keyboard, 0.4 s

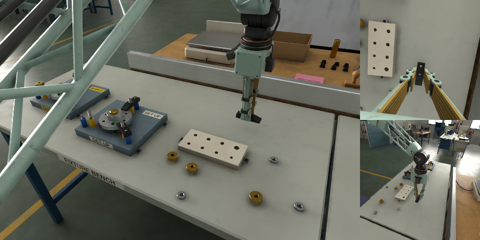R 215 502 735, 2 100 1, 52 -2 86, 25. Base. Camera 579, -3 58 81, 100 5 0

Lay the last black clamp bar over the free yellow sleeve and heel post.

> a93 r20 w2 q5 x11
